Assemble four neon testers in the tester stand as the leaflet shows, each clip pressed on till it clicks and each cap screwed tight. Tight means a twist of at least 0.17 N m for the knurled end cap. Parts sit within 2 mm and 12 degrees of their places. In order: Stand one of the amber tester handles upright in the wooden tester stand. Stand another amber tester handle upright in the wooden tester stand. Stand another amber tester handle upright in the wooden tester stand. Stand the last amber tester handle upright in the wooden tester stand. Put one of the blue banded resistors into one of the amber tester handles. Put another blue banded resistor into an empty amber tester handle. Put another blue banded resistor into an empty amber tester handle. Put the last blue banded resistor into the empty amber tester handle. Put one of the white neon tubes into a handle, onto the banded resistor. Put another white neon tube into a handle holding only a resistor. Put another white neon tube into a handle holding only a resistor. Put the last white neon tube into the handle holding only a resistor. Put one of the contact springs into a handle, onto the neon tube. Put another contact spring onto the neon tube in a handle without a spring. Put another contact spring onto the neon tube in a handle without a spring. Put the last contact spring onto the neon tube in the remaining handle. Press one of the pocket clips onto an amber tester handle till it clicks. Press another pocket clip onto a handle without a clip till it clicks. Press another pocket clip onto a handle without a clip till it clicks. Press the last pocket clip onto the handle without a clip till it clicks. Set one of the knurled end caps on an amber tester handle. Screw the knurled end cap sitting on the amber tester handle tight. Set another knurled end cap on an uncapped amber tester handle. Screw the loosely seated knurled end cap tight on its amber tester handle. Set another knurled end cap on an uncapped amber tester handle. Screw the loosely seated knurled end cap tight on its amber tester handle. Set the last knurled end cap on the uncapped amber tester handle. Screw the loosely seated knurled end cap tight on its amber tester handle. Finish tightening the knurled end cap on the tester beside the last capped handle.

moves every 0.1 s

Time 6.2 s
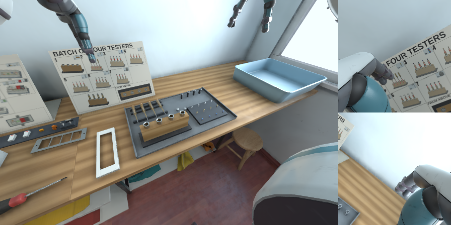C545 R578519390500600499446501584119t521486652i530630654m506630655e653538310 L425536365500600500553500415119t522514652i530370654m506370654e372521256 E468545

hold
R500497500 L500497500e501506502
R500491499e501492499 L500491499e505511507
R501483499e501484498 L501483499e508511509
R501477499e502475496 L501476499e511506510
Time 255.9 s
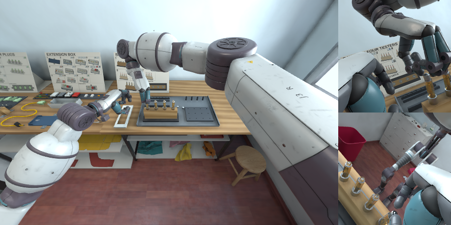C545 R468599368500600499539499408004t524541633i526576635m509554593e541533330 L446603365540580545493551414010t524464633i526420635m509446592e368625232 E500545

hold
hold
R500500500500500499500
Rt500504500i500496500
Rt500505500
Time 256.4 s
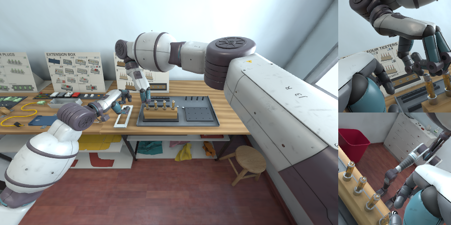C545 R468599368501600499541499409003t524541633i527575635m509554593e541533329 L446603365540580545493551414010t524464633i526420635m509446592e368625232 E500545

Ri500495500
Rt500504500i500495500
Rt500500499i500498499
Rt502512493i503489493m500500497
Rt503522486i504480486m500499496
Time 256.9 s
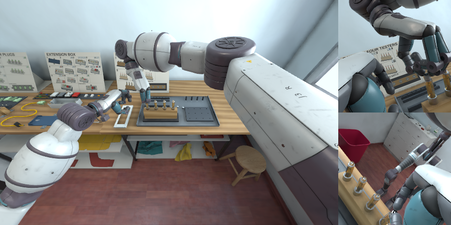C545 R468598368501600499541499409000t524544634i527572636m509554593e541533330 L446603365540580545493551414010t524464633i526420635m509446592e368625232 E500545

Rt504527482i505475482m500500496
R500500500500503500500m500500496
R500500500500508500500t505529482i505474482m500500496
R500500501500516500500m500500496
R499500501500524500500m500500496e514503501
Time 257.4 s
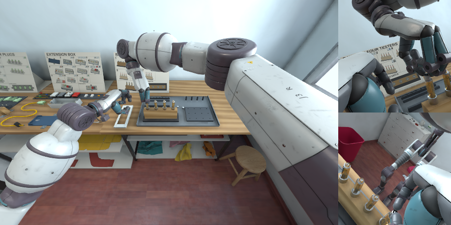C545 R467598369501600500531499405000t524545634i527572636m509554585e542534330 L446603365540580545493551414010t524464633i526420635m509446592e368625232 E500545

R500500501500533501500
R500500501500542501500t504528481i506473481m500500496e536504502
R501501501500550501500
R501501502500556501500e560501498
R501500502500559502500m500502498e567497495
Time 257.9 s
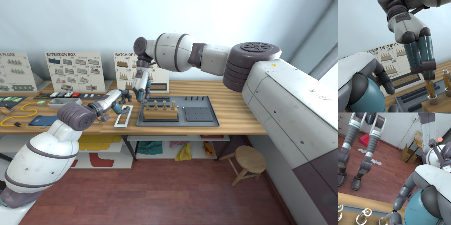C545 R467599369502600500458501409000t525545634i527572636m509554580e561535330 L446603365540580545493551414010t524464633i526420635m509446592e368625231 E500545

R501500502500560502500e570492490
R501500501500557503500e565486487
R502500500500553503500
R501500500501548503500e544471485
R501500500501541503500e530464487
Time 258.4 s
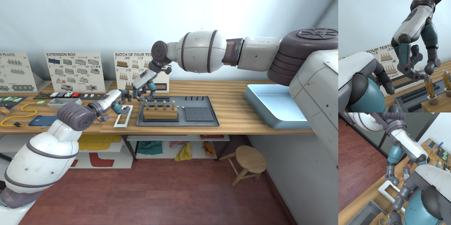C545 R467599370502600498403501475000t525545634i527572636m509556578e588525324 L446603365540580545493551414010t524464633i526420635m509446592e368625231 E500545

R501500499501536502500
R500500499501533501500e503448488
R500501499501529501500
R499501499501524501500e484447489
R499501499501521501500
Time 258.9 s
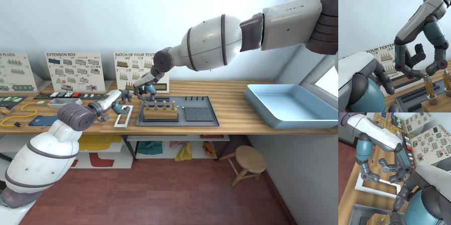C545 R468599370500600499407500537000t525545634i527572636m509556578e589501319 L446603366540580545493551414010t524464633i526420635m509446592e368625232 E500545

R499501499501520500500
R499501499500520500500e459443484
R499501499500520499500e458450484
R499501498500520499500e469468489
R499502498501521499500e489491497
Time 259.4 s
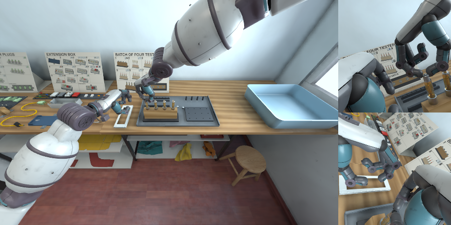C545 R469599370500600498426501567000t524545634i527572636m509556578e573478312 L446603366540580545493551414010t524464633i526420635m509446592e368625232 E500545

R500502499501522500500e504510505
R500502500501523500500e511522510
R499503500501526499500e511528513
R499503500501532499500e507535516
R500503499500534499500e497531515
